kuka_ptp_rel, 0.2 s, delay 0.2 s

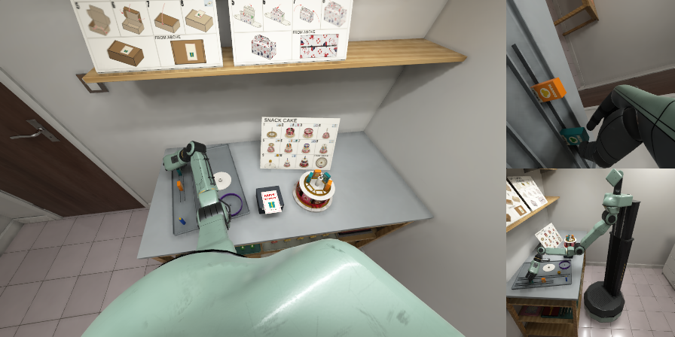R joints 22 37 61 44 -70 -105, 807 -140 869, 53 -14 -83, 37 92 9, 12, tips 19 34 148, 21 78 150, 8 53 89, -13 49 80. Torso joints 638. Base. Head -43 52. Camera 85 -51 1611, 45 -42 -79, -68 -73 0

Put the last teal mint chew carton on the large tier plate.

PTP_REL {A1 0.00, A2 0.08, A3 -0.29, A4 0.06, A5 0.14, A6 -0.15}
GRIP(12.2)
